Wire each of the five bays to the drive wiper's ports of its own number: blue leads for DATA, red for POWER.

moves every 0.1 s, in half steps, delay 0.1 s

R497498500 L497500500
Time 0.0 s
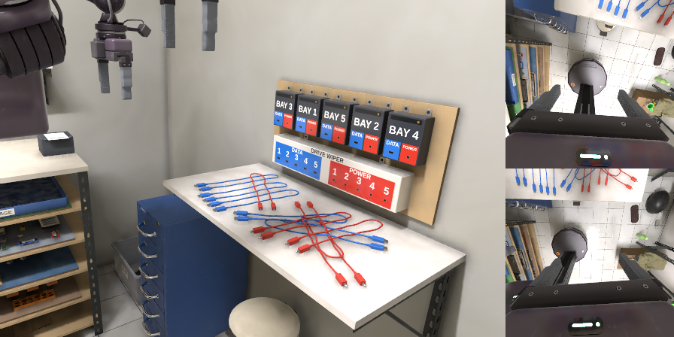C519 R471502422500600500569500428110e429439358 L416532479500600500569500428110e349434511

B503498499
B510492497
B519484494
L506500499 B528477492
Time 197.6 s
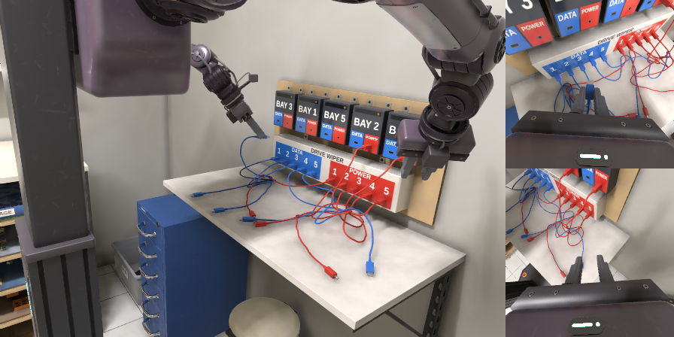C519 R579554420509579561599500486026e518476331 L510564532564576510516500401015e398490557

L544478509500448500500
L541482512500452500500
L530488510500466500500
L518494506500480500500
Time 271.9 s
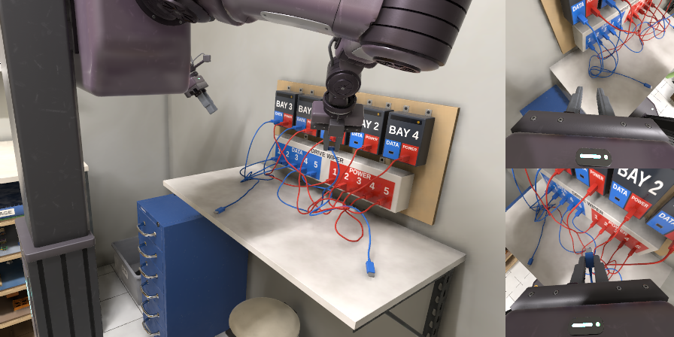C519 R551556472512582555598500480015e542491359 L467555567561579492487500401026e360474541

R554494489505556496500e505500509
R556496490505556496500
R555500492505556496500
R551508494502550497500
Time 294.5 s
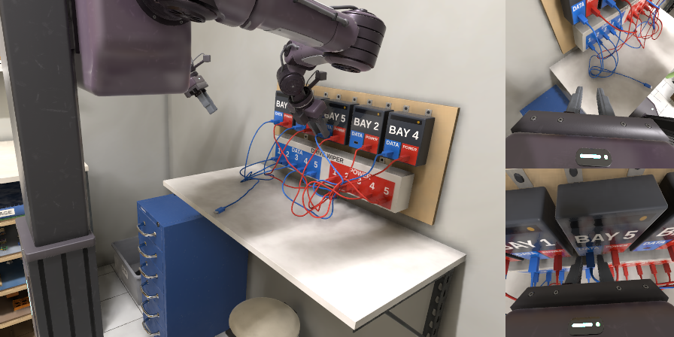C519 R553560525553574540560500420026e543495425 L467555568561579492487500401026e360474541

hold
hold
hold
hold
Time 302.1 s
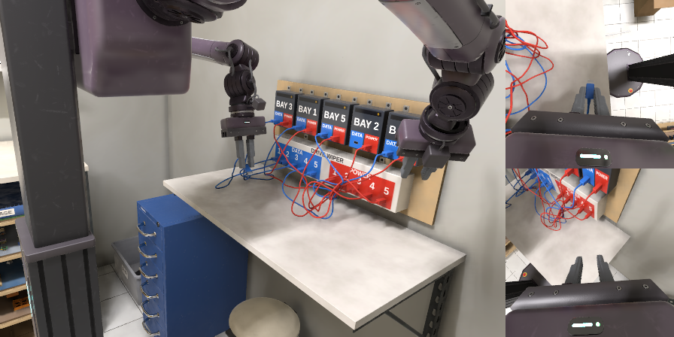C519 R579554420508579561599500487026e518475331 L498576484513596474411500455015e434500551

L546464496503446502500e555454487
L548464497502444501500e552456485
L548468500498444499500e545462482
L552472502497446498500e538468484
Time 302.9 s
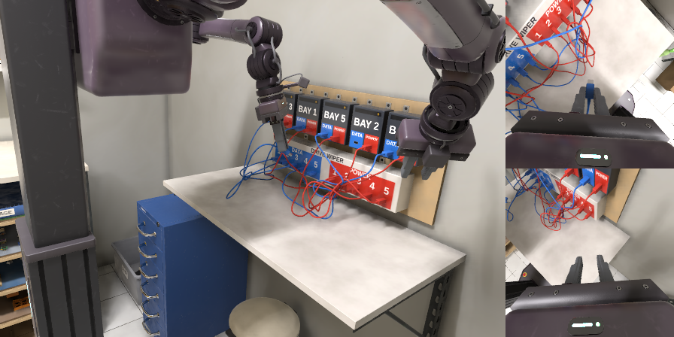C519 R579554421508579561599500487026e518475331 L522562484529595492474500404015e453487544

L559484508499448484500e535500471
R497498500 L560486511502448481500
L561490512504450478500
L561492512506450476500
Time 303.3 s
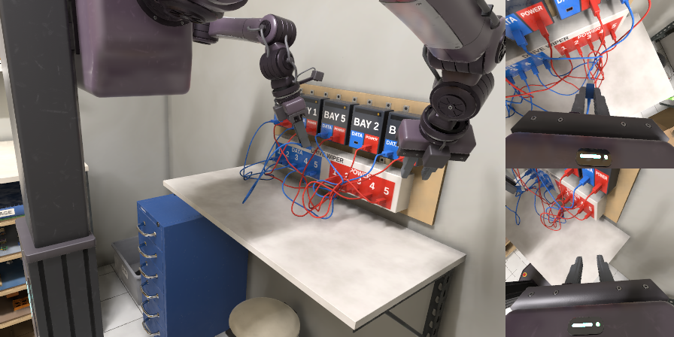C519 R579554420508579561599500487026e518475331 L538559486542590508518501402015e461487538

L561494512507452478500
L559498515509456479500
L555502517510460480500
L540502513508472486500
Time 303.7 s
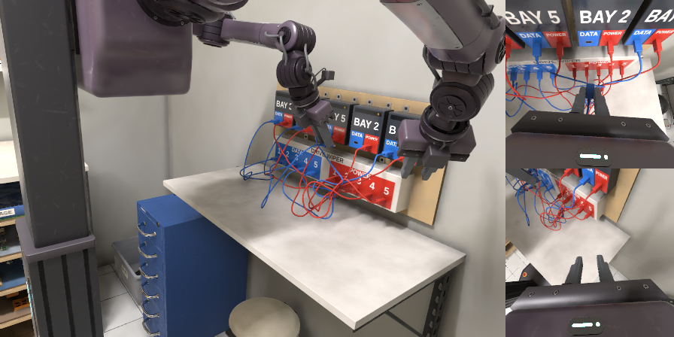C519 R579554420508579561599500487026e518475331 L552558489549582530552500414015e470488527

L521502509506486492500
L508502506502494497500
hold
L498500503
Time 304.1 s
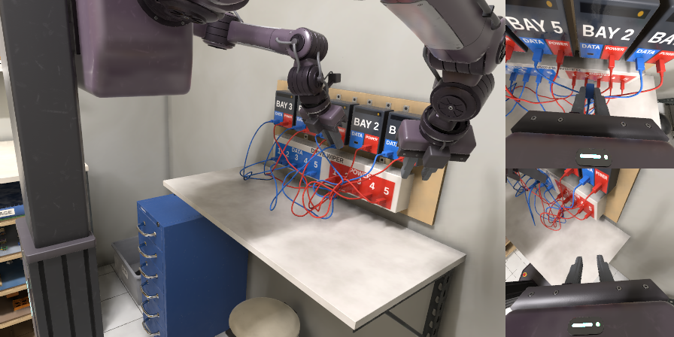C519 R579554420508579561599500487026e518475331 L557559491550578538561500420015e474490520

hold
L497498500
hold
hold
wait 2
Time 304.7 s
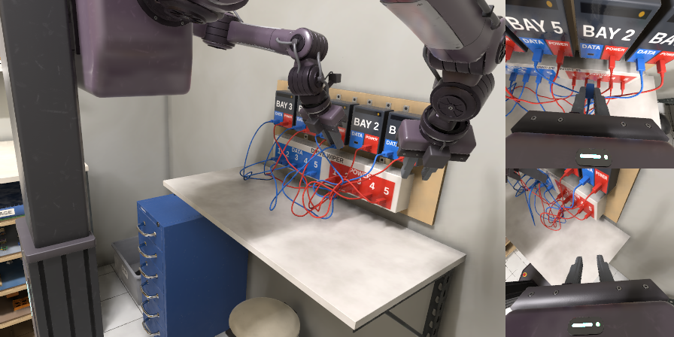C519 R579554420508579561599500487026e518475331 L557559491550578538560500420015e474490520

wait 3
L512498517500500497500
L527498534
L535498537
L534498531498500499500
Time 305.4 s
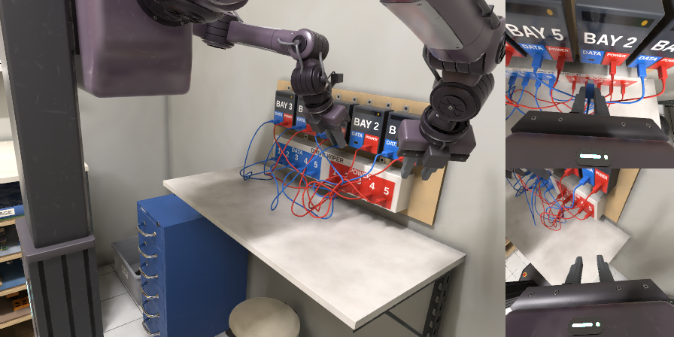C519 R579554420508579561599500487026e518475331 L561559494550578538561499420015e474489521

L526496522
L518496516
L514498511
L511498511
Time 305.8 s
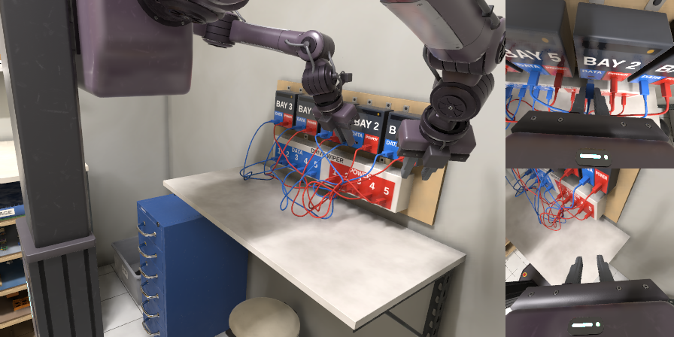C519 R579554421508579561599500487026e518475331 L567559500550578537561499420015e474489520

L507498511
L510498510
L515498514
L516500515
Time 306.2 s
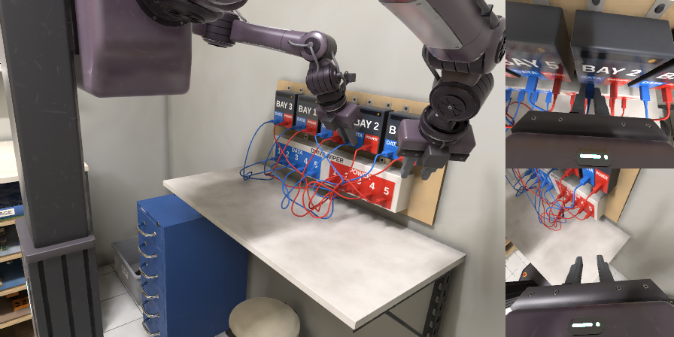C519 R579554420508579561599500487026e518475331 L570559501550578537560499420015e475488519

L513500513
hold
hold
L512500514
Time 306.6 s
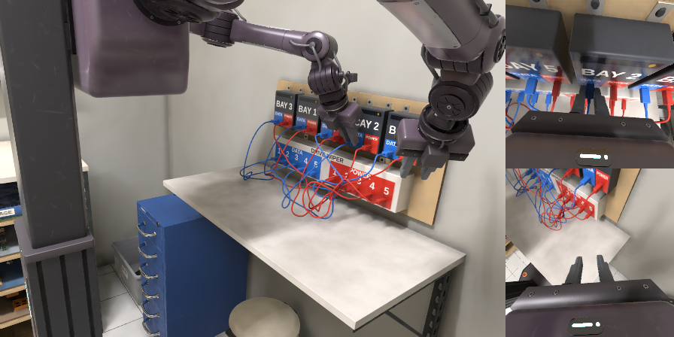C519 R579554420508579561599500487026e518476331 L570559502549579537561499420015e475489518

L515500517
hold
hold
L505498509
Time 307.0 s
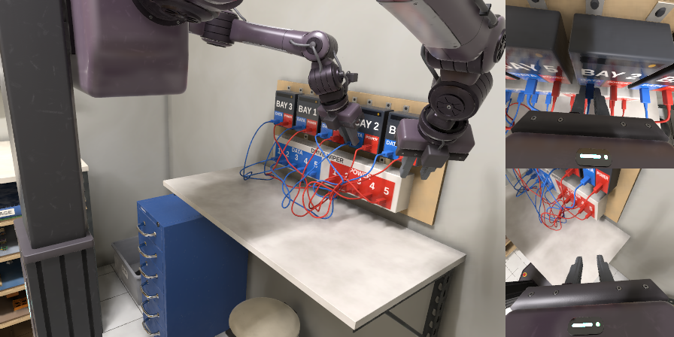C519 R579554420508579561599500487026e518476331 L570559502549579537560499420015e475489518

L498498503
L493498499
L491496498
hold
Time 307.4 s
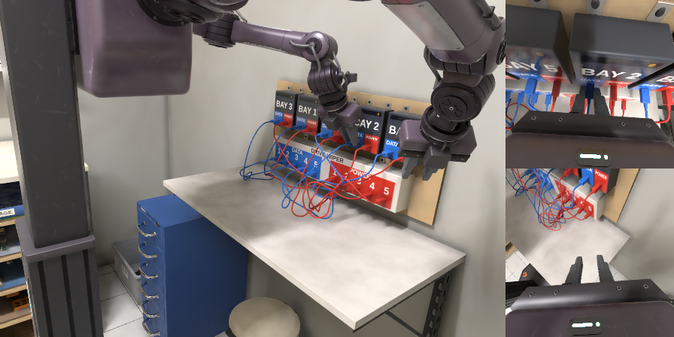C519 R580555421508579561599500487026e519476331 L570559502550578537561499420015e475489519

hold
L491496498500500500512
hold
hold
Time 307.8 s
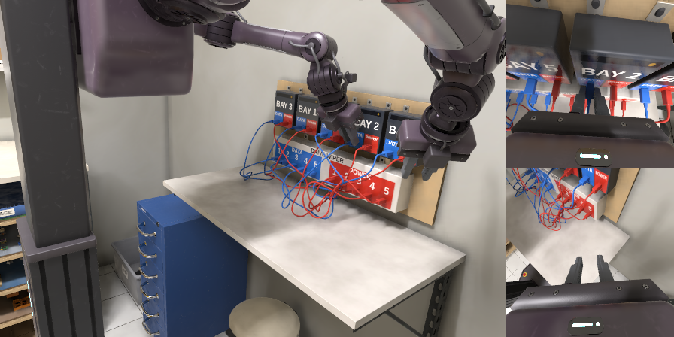C519 R580554421508579561599500487026e518475331 L570559502551578537560499420015e474489520

hold
L497498500
hold
hold
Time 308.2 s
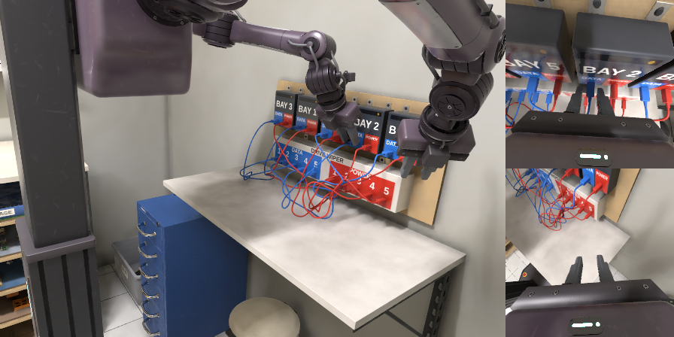C519 R579554420508579561599500487026e518475331 L569559502551578537560499420027e474489520

hold
hold
hold
hold
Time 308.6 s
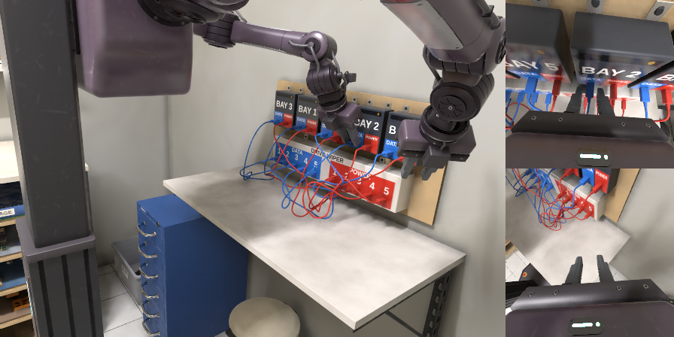C519 R579554421508579561599500487026e518475331 L570559502550578537560499420027e474489520

L496498499e494532498
Le486560499
Le482566497
Le483560492
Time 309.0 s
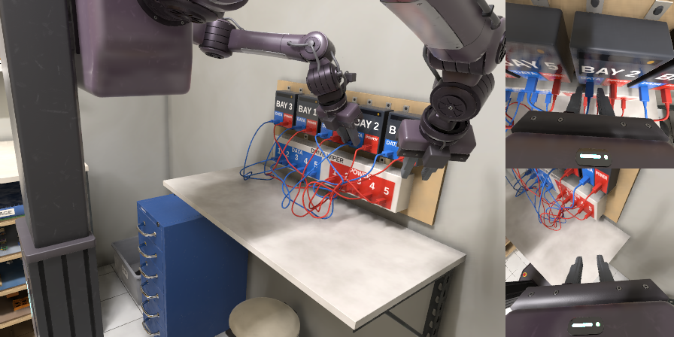C519 R579554420508579561599500487026e518475331 L570559501550578537560499420027e473495520

Le483556489
Le481554488
L497498500501500498500e480552487
Le481548485
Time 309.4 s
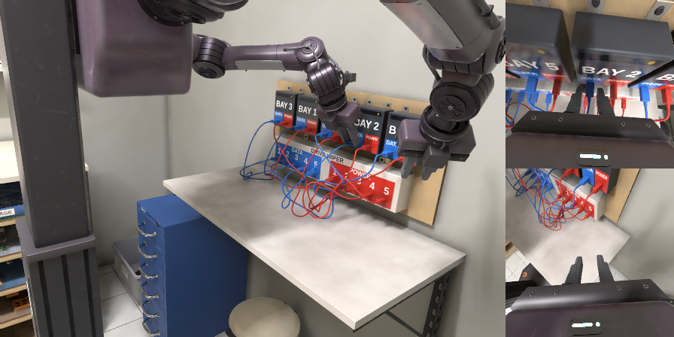C519 R579554420508579561599500487026e518475331 L570559501550578537561499420027e468509519

Le481542485
Le482538484
Le482534484
Le484530485
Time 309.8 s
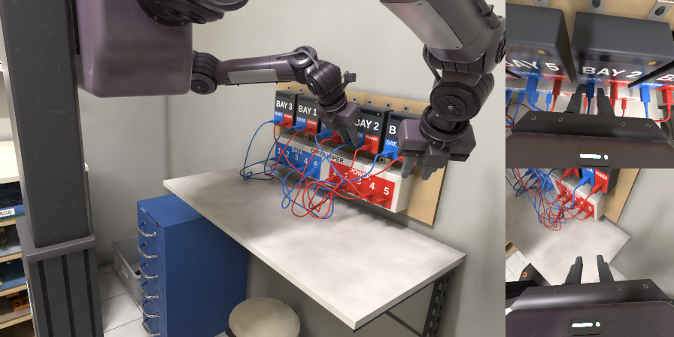C519 R579554420508579561599500487026e518475331 L570559502550578537561499421027e463519516

Le487526485
Le487524485
L492494497
L487484490
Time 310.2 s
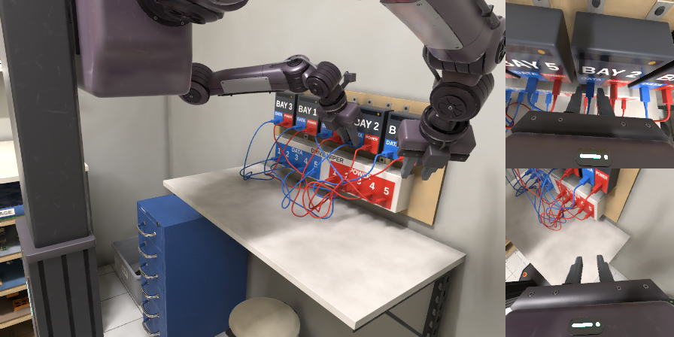C519 R579554420508579561599500487026e518475331 L570559501550578537561499420027e459526512

L483474477501504496500
L480468451502512491500
L480468431503518487500
L486470413503522480500
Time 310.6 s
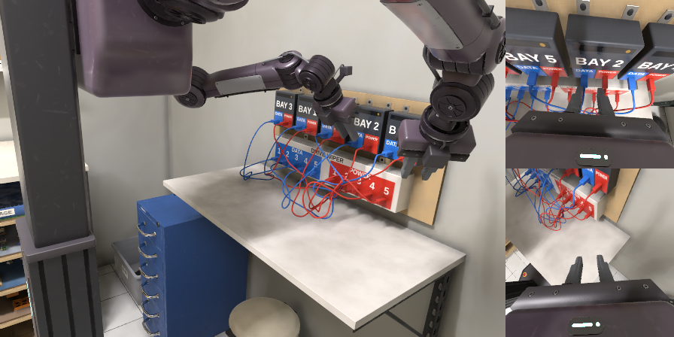C519 R579554421508579561599500487026e518475331 L566554493556575535555497417027e456528512

L486466411507522475500
L480456418509516472500
L464448445508506476500
L446446478509494485500
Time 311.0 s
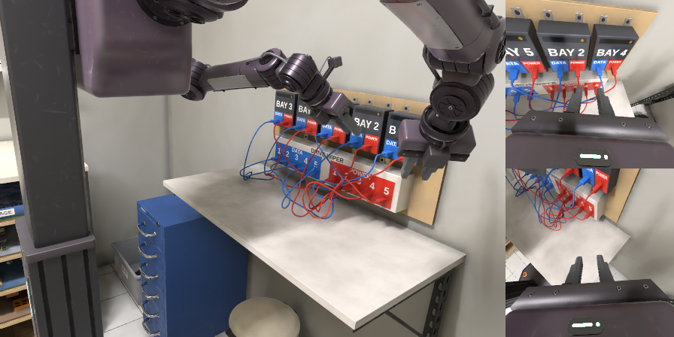C519 R579554420508579561599500487026e518475331 L563547477572563530543493410027e456524519

L432454513505486496500
L423472544501480511500
L421490560496478522500
L423506564490482530500
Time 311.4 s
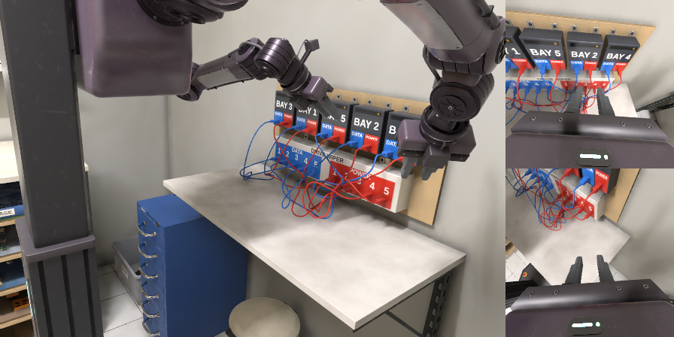C519 R579554420508579561599500487026e518475331 L548537480569561539552496415027e452525522

L433518557485486532500
L450518542488490526500
L469514527492494517500
hold
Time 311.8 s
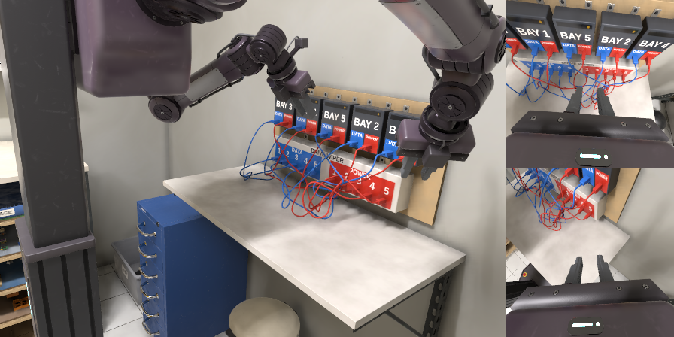C519 R579554420508579561599500487026e518475331 L536540489553576538560499420027e440539512

hold
hold
hold
hold
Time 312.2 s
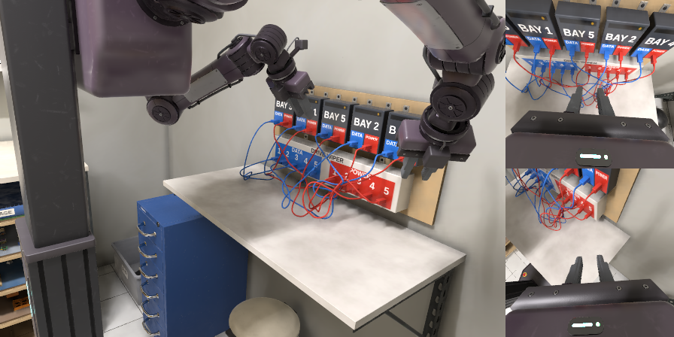C519 R579554421508579561599500487026e518475331 L535541491550578538561500420027e439541510

hold
hold
hold
hold
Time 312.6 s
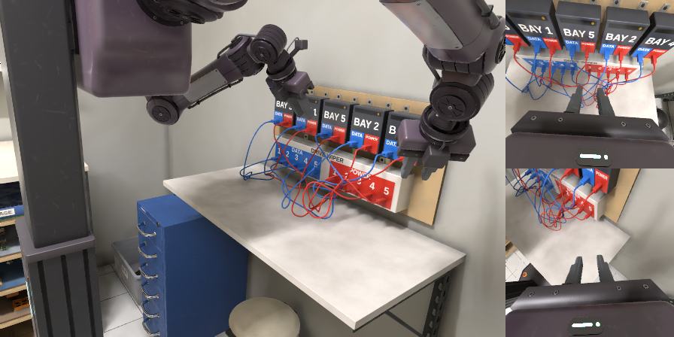C519 R579554420508579561599500487026e518475331 L535541491550578538561500421027e439541510

hold
hold
hold
hold
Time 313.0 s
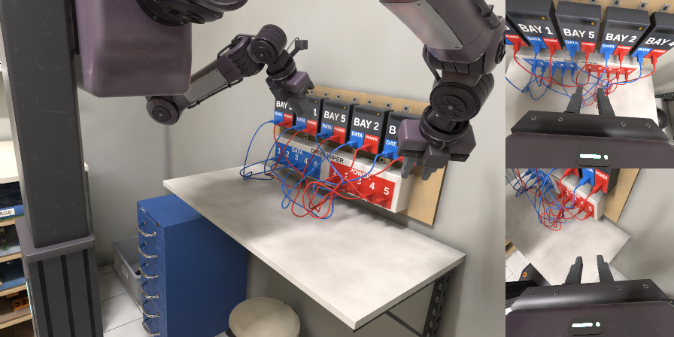C519 R579554420508579561599500487026e518475331 L535541491550578538561500421027e439541510

done
